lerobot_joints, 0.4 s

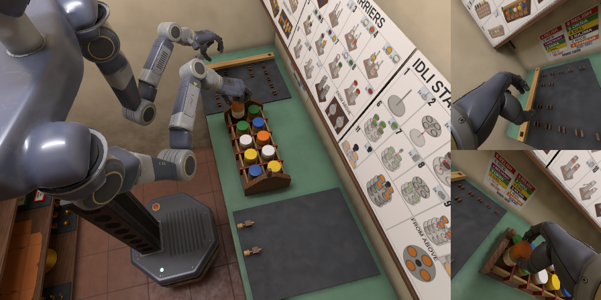R joints -46 40 -23 66 -26 -85 65, 457 197 169, 13 0 -99, 99 -1 14, 40, tips 15 20 124, 23 74 125, 7 76 125, -10 43 56, -22 42 51. L joints 19 6 29 110 18 -68 -19, 425 458 191, 26 5 -96, -84 -47 -25, 45, tips 15 -17 124, 24 -77 125, 6 -77 125, -10 -41 66, -22 -39 59. Torso joints 754. Base. Camera 308 -485 944, 6 52 -85, 97 -22 -6
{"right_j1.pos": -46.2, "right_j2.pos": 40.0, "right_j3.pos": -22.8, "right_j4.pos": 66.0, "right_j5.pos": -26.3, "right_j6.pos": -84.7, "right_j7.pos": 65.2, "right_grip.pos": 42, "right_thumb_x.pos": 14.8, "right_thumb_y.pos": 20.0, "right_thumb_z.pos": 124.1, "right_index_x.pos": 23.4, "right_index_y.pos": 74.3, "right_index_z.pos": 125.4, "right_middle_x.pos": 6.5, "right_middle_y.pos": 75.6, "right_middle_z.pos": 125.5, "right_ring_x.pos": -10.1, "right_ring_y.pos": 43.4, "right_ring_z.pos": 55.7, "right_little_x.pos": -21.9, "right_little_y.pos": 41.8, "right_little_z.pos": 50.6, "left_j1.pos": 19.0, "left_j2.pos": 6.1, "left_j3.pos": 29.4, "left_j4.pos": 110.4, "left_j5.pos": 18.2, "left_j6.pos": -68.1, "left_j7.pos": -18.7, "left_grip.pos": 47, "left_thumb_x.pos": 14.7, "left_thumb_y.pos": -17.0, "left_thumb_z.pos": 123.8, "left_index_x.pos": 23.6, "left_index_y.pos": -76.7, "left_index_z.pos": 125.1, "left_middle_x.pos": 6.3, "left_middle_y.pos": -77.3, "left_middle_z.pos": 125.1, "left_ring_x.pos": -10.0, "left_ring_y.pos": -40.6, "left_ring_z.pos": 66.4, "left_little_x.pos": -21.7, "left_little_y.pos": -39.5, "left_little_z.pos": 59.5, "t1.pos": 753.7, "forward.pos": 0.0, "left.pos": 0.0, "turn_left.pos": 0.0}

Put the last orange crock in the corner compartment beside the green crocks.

{"right_j1.pos": -46.4, "right_j2.pos": 39.5, "right_j3.pos": -22.9, "right_j4.pos": 64.6, "right_j5.pos": -26.6, "right_j6.pos": -82.9, "right_j7.pos": 66.3, "right_grip.pos": 26, "right_thumb_x.pos": 16.8, "right_thumb_y.pos": 34.0, "right_thumb_z.pos": 122.1, "right_index_x.pos": 22.7, "right_index_y.pos": 67.7, "right_index_z.pos": 124.3, "right_middle_x.pos": 5.6, "right_middle_y.pos": 68.6, "right_middle_z.pos": 123.5, "right_ring_x.pos": -10.4, "right_ring_y.pos": 42.8, "right_ring_z.pos": 55.9, "right_little_x.pos": -21.5, "right_little_y.pos": 41.8, "right_little_z.pos": 50.6, "left_j1.pos": 19.0, "left_j2.pos": 6.1, "left_j3.pos": 29.5, "left_j4.pos": 110.4, "left_j5.pos": 18.2, "left_j6.pos": -68.1, "left_j7.pos": -18.7, "left_grip.pos": 47, "left_thumb_x.pos": 14.8, "left_thumb_y.pos": -16.7, "left_thumb_z.pos": 123.8, "left_index_x.pos": 23.6, "left_index_y.pos": -76.8, "left_index_z.pos": 125.0, "left_middle_x.pos": 6.3, "left_middle_y.pos": -77.4, "left_middle_z.pos": 125.1, "left_ring_x.pos": -10.0, "left_ring_y.pos": -40.7, "left_ring_z.pos": 66.5, "left_little_x.pos": -21.5, "left_little_y.pos": -39.5, "left_little_z.pos": 59.5, "t1.pos": 753.8, "forward.pos": 0.1, "left.pos": 0.0, "turn_left.pos": 0.0}
